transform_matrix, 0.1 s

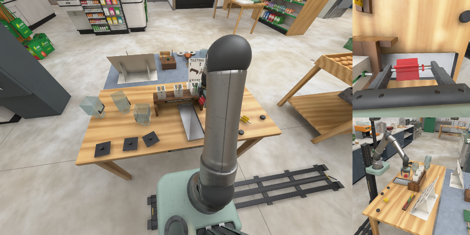R 536 -129 173, 0 -1 -100, -99 -13 0, 83. Base. Camera 6 138 741, 59 -10 -80, -16 -99 0
matrix: 0.127 -0.992 -0.004 0.536 -0.992 -0.127 -0.005 -0.129 0.005 0.004 -1.000 0.173; gripper: 0.083
base: 0.000 0.000 0.000

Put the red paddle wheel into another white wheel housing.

matrix: 0.108 -0.994 -0.002 0.550 -0.994 -0.108 -0.001 -0.084 0.001 0.002 -1.000 0.196; gripper: 0.073
